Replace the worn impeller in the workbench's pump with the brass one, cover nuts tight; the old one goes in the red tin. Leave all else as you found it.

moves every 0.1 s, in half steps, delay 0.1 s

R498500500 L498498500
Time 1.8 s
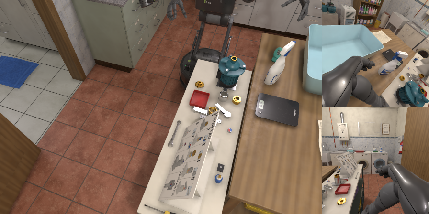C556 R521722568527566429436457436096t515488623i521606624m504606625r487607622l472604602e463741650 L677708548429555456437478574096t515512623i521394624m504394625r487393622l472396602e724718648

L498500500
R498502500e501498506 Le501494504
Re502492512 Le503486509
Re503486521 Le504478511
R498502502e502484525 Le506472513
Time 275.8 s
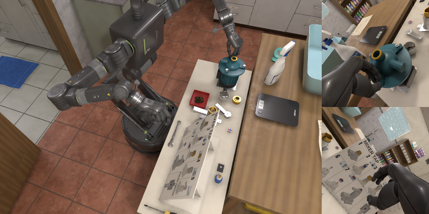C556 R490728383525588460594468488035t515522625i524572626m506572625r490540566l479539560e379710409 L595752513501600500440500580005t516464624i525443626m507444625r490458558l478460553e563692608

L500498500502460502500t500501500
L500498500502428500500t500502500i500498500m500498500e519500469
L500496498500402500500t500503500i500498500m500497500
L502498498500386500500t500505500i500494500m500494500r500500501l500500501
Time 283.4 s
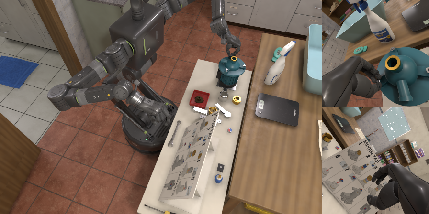C556 R490728383525588460594468488035t515522625i524572626m506572625r490540566l479539560e379711409 L595752513500600500401500514003t516463623i524444626m506446625r490458559l478459553e570682590

L500502500500608500500
L500502500500596502500m500502499
L500502500498572502500
L500502498498544502500
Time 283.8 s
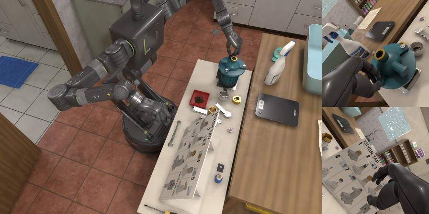C556 R490728383525588460594468488035t515522625i524572626m506572625r490540566l479539560e379711409 L595752513501600501432500574002t516462623i524444626m506446625r490458559l478459553e564690606

hold
L500502500500506502500
hold
hold
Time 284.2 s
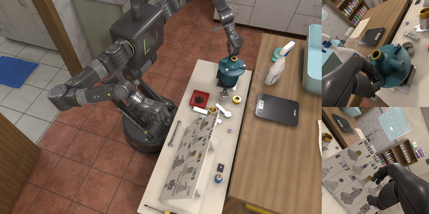C556 R490728383525588460594468488035t515522625i524572626m506572625r490540566l479539560e379711409 L596752513501600500443501582001t516462623i523444626m506447624r490458559l478459553e562692608

hold
L498496500t499498500i500503499
L498490500t500499500i500501500
L498484500t500501500i500499500m500499500
L500478498t500502500i500497500m500498500
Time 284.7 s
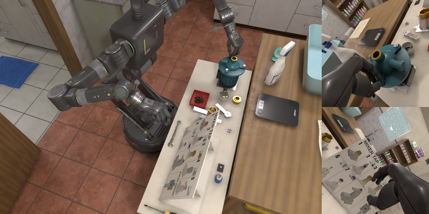C556 R490728383525588460594468488035t515522625i524572626m506572625r490540566l479539560e379711409 L595751513501600500443501582000t516461623i524445626m506447624r490458559l478459553e562692609

L502462500t500507500i500493500m500492500r500500502l500500502
L504446499500492502500t500509501i500492500m500490501r500502503l501502503
L508432489500466502500t500506501m500492501r500502504l500501502
L514432478502434502500t499503501r500502503l500500502e515444454
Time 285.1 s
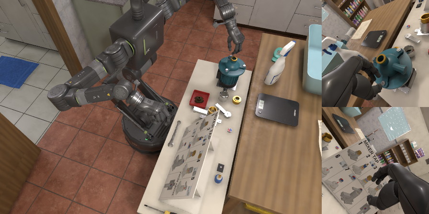C556 R490728383525588460594468488035t515522625i524572626m506572625r490540566l479539560e379711409 L595744513500600499441501580016t516469624i524437625m506438625r490460561l479460555e562690609

L519452467502408500500t499501500m500498500r500500502l500500502
L524478463502394500500t500501500r500500502
L526498462500386500500t500501500r500500502l500500502e534440376
L528500462500382498500r500500502
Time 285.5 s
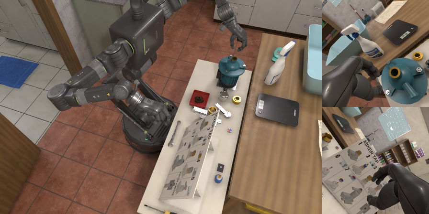C556 R490728383525588460594468488035t515522625i524572626m506572625r490540566l479539560e379710409 L599736507499600500406499534020t515471624i524436626m506435625r490460564l478460557e566680597

L526500462500382498500
L524500461500382500500r500499501l501501501e516476347
L524502463500382500500e507490351
L526500464502380500500e501506352
